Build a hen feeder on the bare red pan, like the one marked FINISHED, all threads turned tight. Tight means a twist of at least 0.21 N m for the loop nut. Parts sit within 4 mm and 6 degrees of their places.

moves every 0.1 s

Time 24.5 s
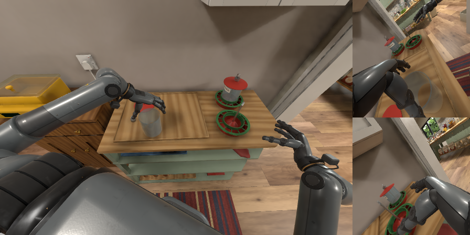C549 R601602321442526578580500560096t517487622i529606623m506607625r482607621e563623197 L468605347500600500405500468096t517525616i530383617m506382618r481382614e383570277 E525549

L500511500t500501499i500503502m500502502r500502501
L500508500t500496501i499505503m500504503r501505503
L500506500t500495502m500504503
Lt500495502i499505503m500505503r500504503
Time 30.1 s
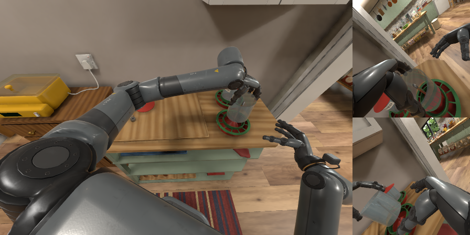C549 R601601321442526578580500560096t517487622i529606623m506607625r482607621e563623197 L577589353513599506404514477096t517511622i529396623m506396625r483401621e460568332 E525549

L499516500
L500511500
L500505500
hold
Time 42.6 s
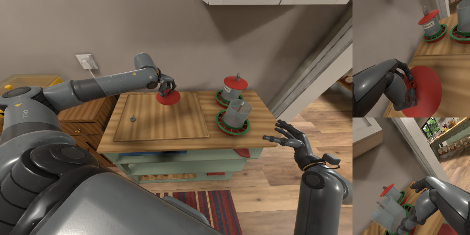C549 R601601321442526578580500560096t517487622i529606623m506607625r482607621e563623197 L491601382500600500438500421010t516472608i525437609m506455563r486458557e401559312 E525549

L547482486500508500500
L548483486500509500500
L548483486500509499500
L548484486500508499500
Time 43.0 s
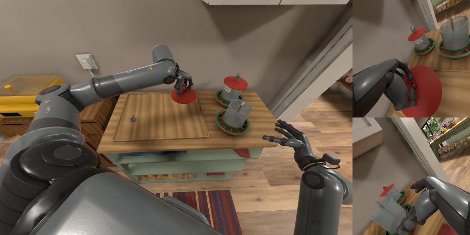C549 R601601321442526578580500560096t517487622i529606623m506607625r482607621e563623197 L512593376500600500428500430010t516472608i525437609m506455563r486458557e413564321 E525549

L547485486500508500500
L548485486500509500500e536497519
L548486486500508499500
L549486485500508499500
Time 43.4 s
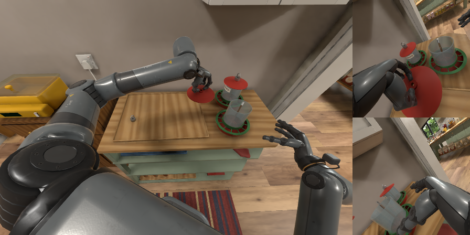C549 R601602321442526578580500560096t517487622i529606623m506607625r482607621e563623197 L533587370500600500420500439010t516472608i525437609m506455563r486458557e429564329 E525549

L549488485500508499500
L549489486501507500500
L549490486501507500500
L548492485500506499500
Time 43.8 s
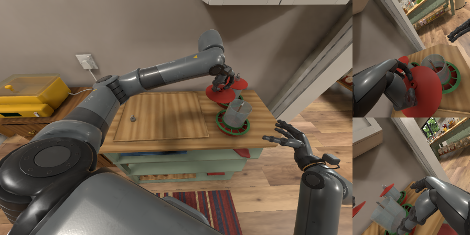C549 R601602321442526578580500560096t517487622i529606623m506607625r482607621e563623197 L554581363499600500414500449010t516472608i525437609m506455563r486458557e448563334 E525549

L547495486500505499500
L542499488500504499500
L536503489500504499500
L527509491
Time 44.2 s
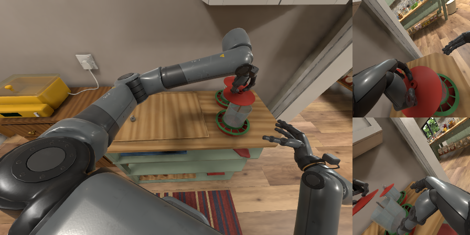C549 R601602321442526578580500560096t517487622i529606623m506607625r482607621e563623197 L572581357500600500411500455010t516472608i525437609m506455563r486458557e464561333 E525549

L519512494501502500500e515497498
L510512497
L504509499500501499500
L500506500
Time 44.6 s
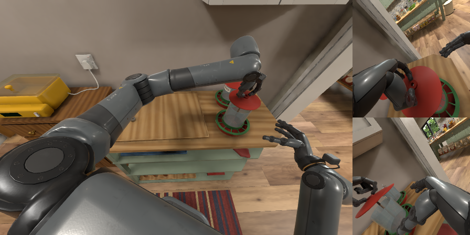C549 R601602321442526578580500560096t517487622i529606623m506607625r482607621e563623197 L578585356500600500410500457010t516472608i525437609m506455563r486458557e468561333 E525549

hold
hold
hold
L501506500499500501500
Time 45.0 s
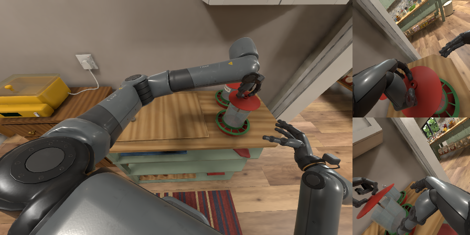C549 R601602321442526578580500560096t517487622i529606623m506607625r482607621e563623197 L578585356500600500410500457010t516472608i525437609m506455563r486458557e468562333 E525549

L502511501498500501500t504489495r500499500
L502515501
L501516500499500500500
L500515499
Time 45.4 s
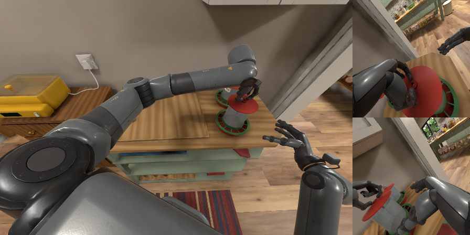C549 R601602321442526578580500560096t517487622i529606623m506607625r482607621e563623197 L579591356499600498410499457010t517472608i525437609m506455563r486457557e469564332 E525549

L499512500
L500510500
L500507500
L500505500
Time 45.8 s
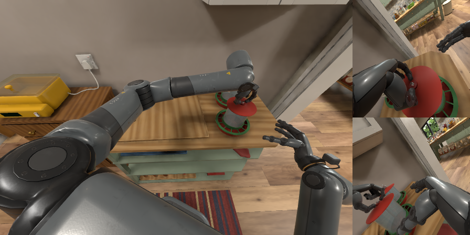C549 R601602321442526578580500560096t517487622i529606623m506607625r482607621e563623197 L579595356499600498410498457010t517472608i525437609m506455563r486457557e469566332 E525549

L500505500
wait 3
Lt501494498i499506498
Lt500500501i500501500
Lt500501500i500499500
Lt500502500i500498500
Lt500503500i500497500
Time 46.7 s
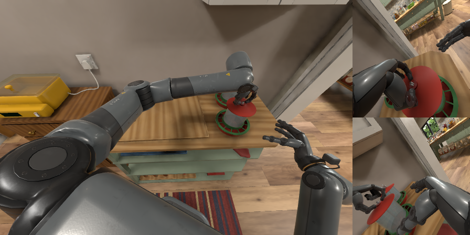C549 R601602321442526578580500560096t517487622i529606623m506607625r482607621e563623197 L579596356499600498410499457012t517474608i526435609m506455563r486457557e469567332 E525549

Lt500503500i500497500
Lt500505500i500494500m500501504r500502504
Lt500503500m500502507r500503506
Lm500502507r500502507
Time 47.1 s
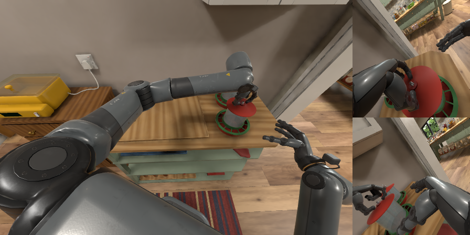C549 R601602321442526578580500560096t517487622i529606623m506607625r482607621e563623197 L579596356499600498410499457019t517479608i526429609m506457569r487459561e469567332 E525549

Lm500500506r500501505
L500498500m500499505r500500504
L500491500
L500484500
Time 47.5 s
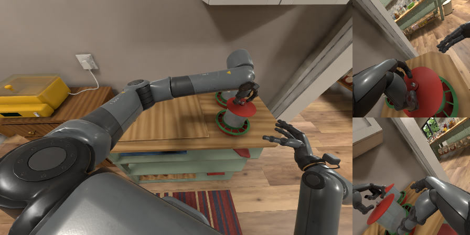C549 R601602321442526578580500560096t517487622i529606623m506607625r482607621e563623197 L579593356499600498410499457020t517479608i526429610m506456574r487460566e469566332 E525549

L500479500
L499480500
L499484500
L500490500
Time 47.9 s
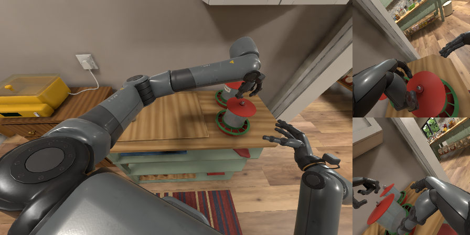C549 R601602321442526578580500560096t517487622i529606623m506607625r482607621e563623197 L578585356500600498410499457020t517479608i526429610m506456575r487460566e469562332 E525549

L500496499
hold
L500501500
hold
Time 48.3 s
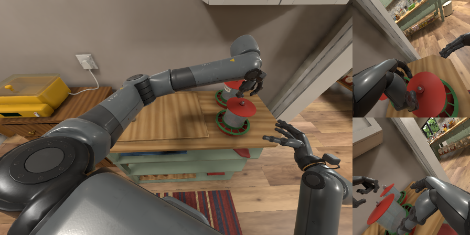C549 R601602321442526578580500560096t517487622i529606623m506607625r482607621e563623197 L578584356499600498410499457020t517479608i526429610m506456575r487460566e470562332 E525549

Li500499502m500500501
Lt500505507i501492509m500499511
Lt500517514i502479515m500486534
Lt500528513i502473511m500463545
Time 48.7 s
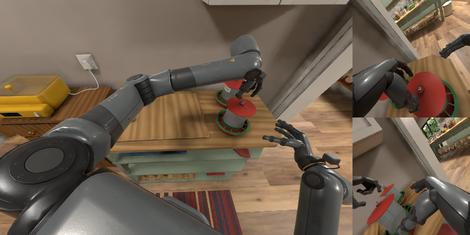C549 R601602321442526578580500560096t517487622i529606623m506607625r482607621e563623197 L578584356499600498410499457043t516490620i527412623m506450600r487460566e470562332 E525549

Lt501526506i502479504m500443535
Lm500457515
Li501494499m500474501
Lt500503499m500489499
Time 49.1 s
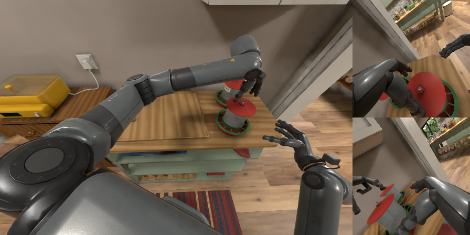C549 R601602321442526578580500560096t517487622i529606623m506607625r482607621e563623197 L578584356499600498410499457096t517511622i529395624m506397625r487460566e470562332 E525549

hold
hold
Lt500501500
Ri500501500
Rt500495498i501507497m500503498r500501499
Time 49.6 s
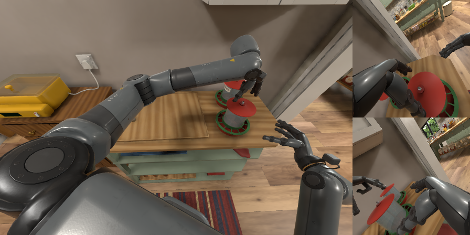C549 R601602321442526578580500560096t517487622i529606623m506607625r482607621e563623197 L578584356499600498410499457096t517513622i529395624m506393625r487460566e470562332 E525549

Rt500486494i502515492m500511494r499507496
Rt500480488i502520486m500519488r499513492
Rt500482488i502518485m500519486r498515490
Rt500489491r498515488
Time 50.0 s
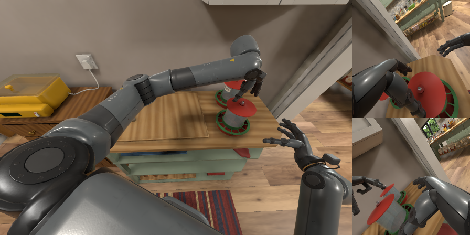C549 R601602321442526578580500560096t517468612i531625612m506625613r481619613e563623197 L578584356499600498410499457096t517513622i529395624m506393625r487460566e470562332 E525549

Rt500495494m500506494r499510492
Rt500498497r499507494
hold
R498501502 L498500500t500496501i500504501m500504500
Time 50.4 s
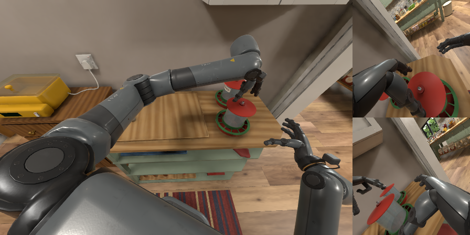C549 R601602321442526578580500560096t517464606i532630606m506631607r480630604e563623197 L578584356499600498410499457096t517513622i529395624m506393625r487460566e470562332 E525549

R494502507 L491499500500499500500t500490502i499510501m500510500
R490502513e503501507 L482497501500498500500t500490501i499510500m500511500
R486502518e505501508 L472496502500497500500t500488501i499508499m500511500
R484503520e502501512 L463496502500496500500t500488500i499508499m500512500
